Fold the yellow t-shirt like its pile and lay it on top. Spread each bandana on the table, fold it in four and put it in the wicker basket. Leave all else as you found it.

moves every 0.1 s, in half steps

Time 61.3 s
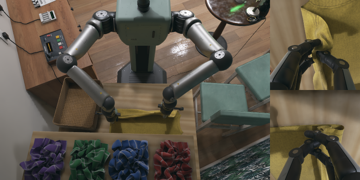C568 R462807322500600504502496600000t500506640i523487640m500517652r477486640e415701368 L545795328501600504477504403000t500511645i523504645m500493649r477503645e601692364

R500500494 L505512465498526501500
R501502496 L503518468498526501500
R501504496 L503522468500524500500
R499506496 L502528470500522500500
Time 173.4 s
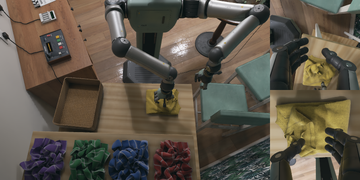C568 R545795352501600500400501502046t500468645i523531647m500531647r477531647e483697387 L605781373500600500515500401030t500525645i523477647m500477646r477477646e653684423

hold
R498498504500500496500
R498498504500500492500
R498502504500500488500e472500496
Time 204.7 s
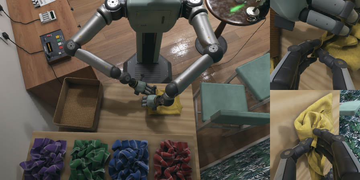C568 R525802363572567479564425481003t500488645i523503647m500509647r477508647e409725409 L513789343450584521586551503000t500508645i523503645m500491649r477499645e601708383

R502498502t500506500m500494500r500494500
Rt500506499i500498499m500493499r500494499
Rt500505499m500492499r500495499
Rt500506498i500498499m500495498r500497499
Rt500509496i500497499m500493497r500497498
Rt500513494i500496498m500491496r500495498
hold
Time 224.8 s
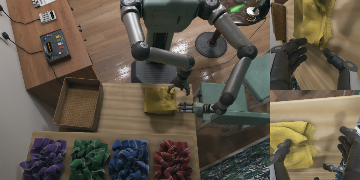C568 R573807370500599484600500497109t500436645i523563647m500563647r477563647e507703386 L576800335421559516560580503036t500528645i523474646m500474647r477474646e655724395

R496464498506500500500e496478502 L558450505488508482500
R496458498508500500500e496472504 L564444509486510480500
R494458496508500500500e496468506 L566446511486510480500
R494462494506500500500e498466508 L564450511488510480500
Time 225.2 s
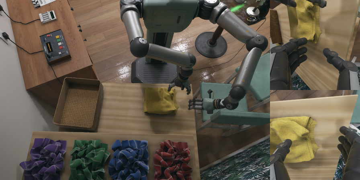C568 R573797369500599490600500497109t500436645i523563647m500563647r477563647e506697387 L592787336432572513571569490036t500528645i523474646m500474647r477474646e661711399

R494472494506500500500e500474506 L558458513488512480500
R490484492 L552470515486516482500
R484490490504500500500 L548478517486520484500
R476492488504500500500 L544480519488520482500
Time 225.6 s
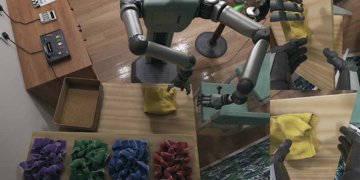C568 R570794367500600493600500498109t500436645i523563647m500563647r477563647e504693388 L604782339444582513577558473036t500528645i523474646m500474647r477474646e664700403

R470492484504500500500 L542480523488520482500
R464494484504500500500 L542482527488522482500
R458494483504500500500 L540484531488522484500
R452494481504500500500 L538484533486520484500
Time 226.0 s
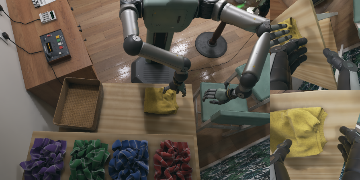C568 R562793362500600496600500498109t500436645i523563647m500563647r477563647e498692387 L614778345456589512578544456036t500528645i523474646m500474647r477474646e667693407

R448494479 L536486536486520484500e518486524
R446496479504500500500 L533490538488520484500e520496524
R444498479 L529492538488520484500e520500524
R448498479502500500500 L524492534490516486500e518498522
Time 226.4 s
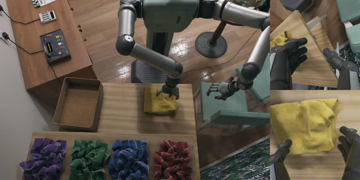C568 R550793357500600499600500498109t500436645i523563647m500563647r477563647e488692387 L622777352468595507575530440036t500528645i523474646m500474647r477474646e673691414

R456496483502500500500 L518494530492514488500
R468498488 L512498524494510490500
R478500492502500500500 L506498516496506494500
hold
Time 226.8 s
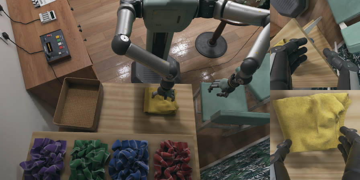C568 R544793355500600500600500498109t500436645i523563647m500563647r477563647e483691387 L624776356474596505572523435036t500528645i523474646m500474647r477474646e676690418

R496498502 L500498502
hold
hold
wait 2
L496498502
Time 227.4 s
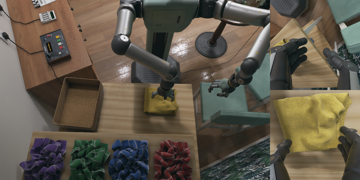C568 R544793355500600500600500498109t500436645i523563647m500563647r477563647e483691387 L625776356474596505572523435036t500528645i523474646m500474647r477474646e676690418

R496498502 L494498502
hold
hold
hold
R494502502t500505500i500498500m500498500r500497500
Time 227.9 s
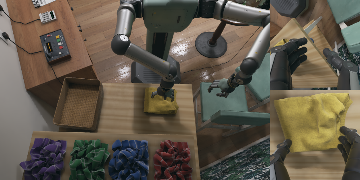C568 R544792355500600500600500498109t500436645i523563647m500563647r477563647e483691387 L624776356474596505572523435036t500528645i523474646m500474647r477474646e676690418

R490506502t500506500i500496500m500496500r500495500
R484512502t500505500m500496500r500495500
R480516504i500496500m500496500
R478516504t500501501i500499500m500499500e488506500
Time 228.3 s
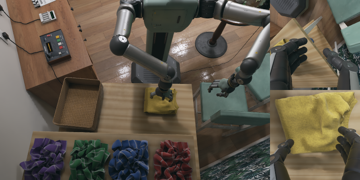C568 R541795355500600500600500498100t500441645i523559647m500559647r477558647e480693387 L624777356474596505572523435036t500528645i523474646m500474647r477474646e676690418

R480518504t500498500r500499500e490506500
R482520504t500499500e494512498
R486520502t500502500i500498500m500498500r500498500e494512498
R488520502t500501500i500499500m500499500r500499500
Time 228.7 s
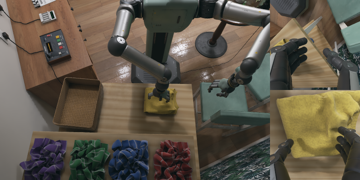C568 R537799355500600500600500498101t500440645i523558647m500558647r477557647e478694387 L624777356474596505572523435036t500528645i523474646m500474647r477474646e676690418

R492520502t500503500r500498500
R496522502t500501500r500501500
R498522502
R500522502r500501500
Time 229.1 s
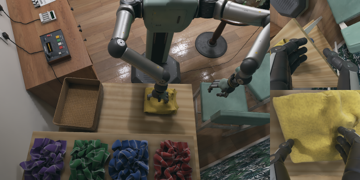C568 R536804355500600500600501498098t500442645i523558647m500558647r477556647e478697387 L624776356474596505572523435036t500528645i523474646m500474647r477474646e676690418

R498524502
R498524502
R498522502
R498516502
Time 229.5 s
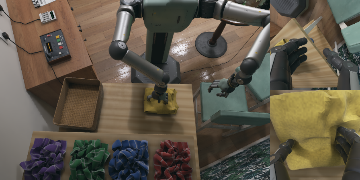C568 R536810355499600500600501498098t500441645i523558647m500558647r477557647e479701386 L624776356474596505572523435036t500528645i523474646m500474647r477474646e676690418

R498512502i500499500
hold
hold
Rm500499500
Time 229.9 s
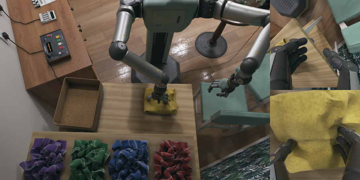C568 R536811355500600500600500498098t500441645i523557646m500558647r477557647e478702386 L624776356474596505572523435036t500528645i523474646m500474647r477474646e676690418

hold
hold
hold
R494502502500498502500
R490502500500494502500
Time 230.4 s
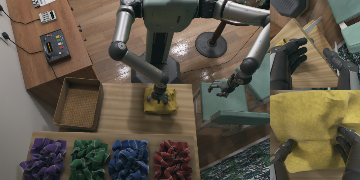C568 R536812355501600500600499498098t500441645i523557646m500557647r477557647e478702386 L624777356474596505572523435036t500528645i523474646m500474647r477474646e676690418

R486504498500492502500
R484502498500488502500
R478502498498484502500i500496501 L498496502
R474502498498482502500i500495501
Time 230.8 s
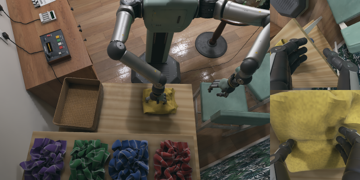C568 R533812354501600500600499509098t500442645i523560646m500557647r477557646e476701386 L624776356474596505572523435036t500528645i523474646m500474647r477474646e676690418

R472502496500480502500
R470502496500478502500i500494501r500499501
R468502496500476502500i500494501e492486504
R466502498500476502500t500499500i500493501
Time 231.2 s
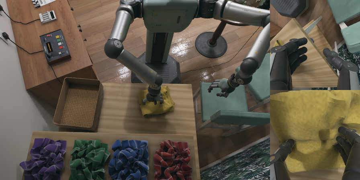C568 R528812353501600500597499523098t500442645i523559646m500557647r477558647e473699387 L624776356474596505572523435036t500528645i523474646m500474647r477474646e676690418

R466502496500476502500
R466502496500476502500r500499500
R468502498498476502500i500494501
R468502498498476502500e486506502
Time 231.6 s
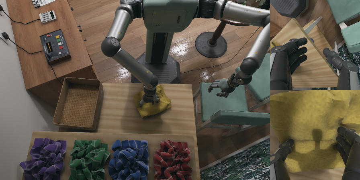C568 R521812352501600500591499542098t500441645i523557646m500557647r477557647e469697388 L624776356474596505572523435036t500528645i523474646m500474647r477474646e676690418

R466502498500476502500i500494501e482512502
R466504500500474502500r500499499e480508504
R466502500498474502500
R466502502498476502500
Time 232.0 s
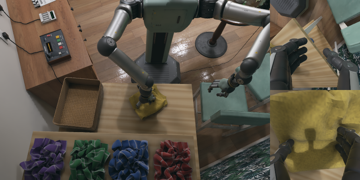C568 R514812351501600500581499558098t500441645i523557646m500557647r477556646e464698390 L624776356474596505572523435036t500528645i523474646m500474647r477474646e676690418

R466502502498476502500e484506504
R466502502498476502500e474514506
R464504502498476502500
R464504502500476502500r500500501
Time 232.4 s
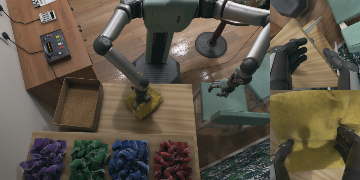C568 R508812351501600500570499572098t500441645i523556646m500557647r477556646e459699392 L624776356474596505572523435036t500528645i523474646m500474647r477474646e676690418

R464502502500476502500r500501501
R464502502498474502500e478506508
R464502502498474502500i500496501e476512508
R464504504498476502500e478510508
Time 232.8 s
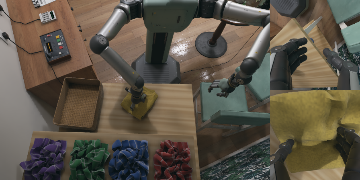C568 R501812351500600501555499583098t500441645i523556647m500557647r477557647e454699394 L624776356474596505572523435036t500528645i523474646m500474647r477474646e676690418

R466504504498476502500e482502508
R466504504498476502500e476510510
R464502504498476500500i500497502e472516512
R462504505498474500500e474512512
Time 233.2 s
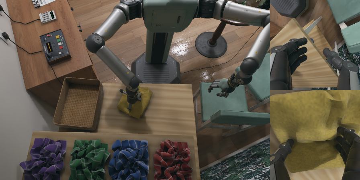C568 R494812352501600501540499592098t500441645i523557647m500557647r477557647e448700396 L624776356474596505572523435036t500528645i523474646m500474647r477474646e676690418

R462504505498474502500i500497501r500500499e482502510
R464504504498476502500
R464504504498476500500e478506512
R464504504498476500500e474512514
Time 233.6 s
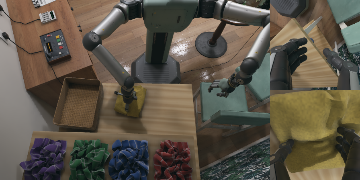C568 R487812352500600501522499597098t500441645i523556647m500557647r477557646e444700399 L624776356474596505572523435036t500528645i523474646m500474647r477474646e676690418

R466504504498478500500e478512512
R470504504498480500500
R472504504496484502500i500498500
R476504506498486502500r500500501
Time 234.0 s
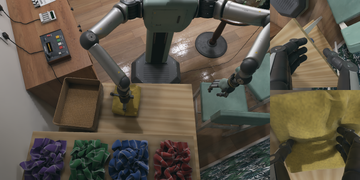C568 R481812353500600501509499600098t500441645i523556647m500557647r477557646e440701402 L624776356474596505572523435036t500528645i523474646m500474647r477474646e676690418

R482504504498488500500
R486504502498492500500e488514506
Re492510504
hold
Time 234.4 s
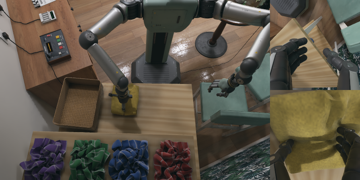C568 R479812353500600501505499600098t500441645i523556647m500557647r477557647e438702403 L624776356474596505572523435036t500528645i523474646m500474647r477474646e676690418

Ri500499501
Rr500499500
R496504504
R496504510
R496504516i500499500
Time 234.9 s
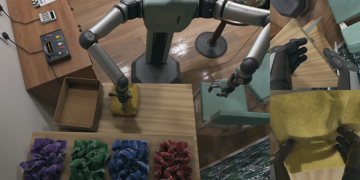C568 R479812353500600501505499600098t500441645i523556647m500557647r477556647e438702403 L624776356474596505572523435036t500528645i523474646m500474647r477474646e676690418

R498504522
R498504528
R498504530i500503500r500501500
R498504530
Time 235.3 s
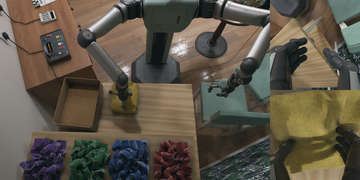C568 R479812358499600501504499600098t500441645i523554647m500557647r477556647e436702405 L624776356474596505572523435036t500528645i523474646m500474647r477474646e676690418

R500504530t500501500i500504500
R500504530i500504500r500502500
R498504532498500498500i500505500
R498504530r500502499
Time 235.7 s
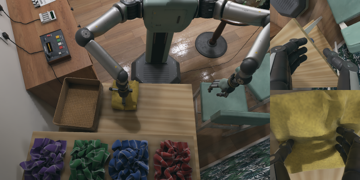C568 R479812364500600501504499600098t500441645i523555647m500557647r477556647e432702408 L624776356474596505572523435036t500528645i523474646m500474647r477474646e676690418

R500504526i500505500
R500504520
R498504514
Ri500504500
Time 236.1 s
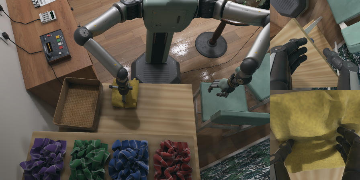C568 R479812367500600501504499600098t500441645i523556647m500557647r477557646e431702409 L624776356474596505572523435036t500528645i523474646m500474647r477474646e676690418

R498504504r500501500
Ri500504499
hold
R498498504
R498484504
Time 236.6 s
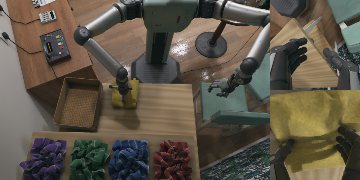C568 R479811367500600501504499600097t500442645i523558646m500557647r477558646e431702410 L624776356474596505572523435036t500528645i523474646m500474647r477474646e676690418

R500464504i500503500r500500501
R500444504
R500434502498502500500i500498501
R500438504500510500500r500499500e500468510
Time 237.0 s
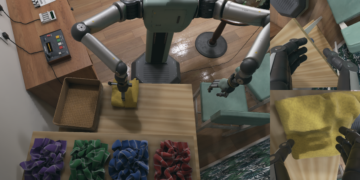C568 R479799368500600499506500600097t500442645i523560646m500557647r477558647e429697413 L624776356474596505572523435036t500528645i523474646m500474647r477474646e676690418

R498444506500518500500i500497501
R496448508500522500500i500498500
R494452512500524500500
R492454516502526500500
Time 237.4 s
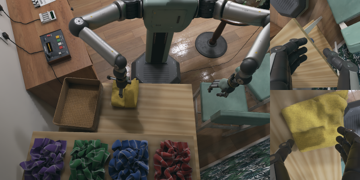C568 R478788369500600499523501597097t500442645i523557647m500557647r477557647e427692417 L624776356474596505572523435036t500528645i523474646m500474647r477474646e676690418

R492456518502526500500e494480516
R490460522500526500500e496472520
R490464524500524500500e494472522
R488468526500524500500e490484522
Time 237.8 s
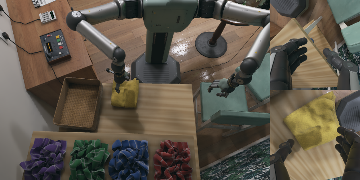C568 R476779374500600500542500591097t500442645i523557647m500557647r477557647e425687422 L624776356474596505572523435036t500528645i523474646m500474647r477474646e676690418

R488476526500522500500e488494520
R490484522500518500500
R494490514502512500500
R498496508
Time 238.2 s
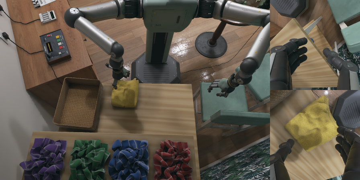C568 R475776377500600500552500585097t500442645i523557647m500557647r477557647e422686426 L624776356474596505572523435036t500528645i523474646m500474647r477474646e676690418

hold
hold
hold
B498500500
B489500500
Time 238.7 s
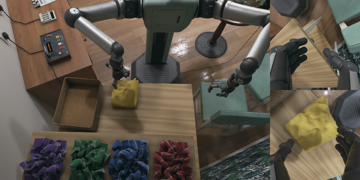C568 R474776378500600501552500585097t500442645i523557647m500557647r477557647e422686427 L624776357474596505572523435036t500528645i523474646m500474647r477474646e676690418

B474500500
R500496508498500500500 B460500500
B450500499
B444500499
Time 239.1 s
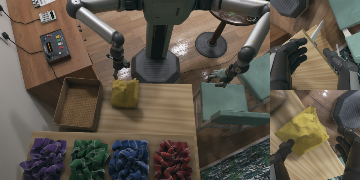C568 R475776397500600500552500585097t500442645i523557647m500557647r477557647e422686443 L624776376474596505572523434036t500528645i523474646m500474647r477474646e676690435

B443500500
B447500500
B454500499
B465500499
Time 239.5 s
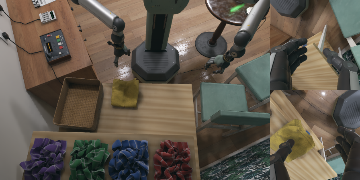C568 R475776420500600500552500585097t500442645i523557647m500557647r477557647e423686466 L624776398474596505572523434036t500528645i523474646m500474647r477474646e676690457

B479500500
hold
R500502496
hold
